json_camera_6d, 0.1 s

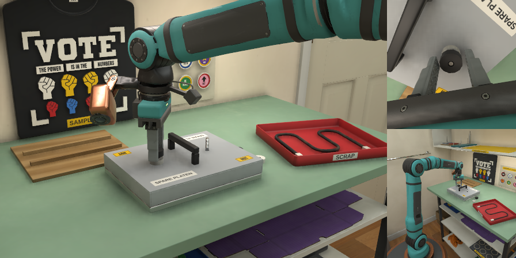R -81 48 921, -2 94 35, -14 34 -93, 41. Camera 432, 2 -94 -34
{"arm": {"position": [-0.081, 0.048, 0.921], "rotation": [0.990, 0.063, -0.123, -0.138, 0.341, -0.930], "gripper": 0.041}}

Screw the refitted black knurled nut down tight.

{"arm": {"position": [-0.081, 0.047, 0.920], "rotation": [0.874, -0.150, 0.463, 0.486, 0.311, -0.817], "gripper": 0.041}}
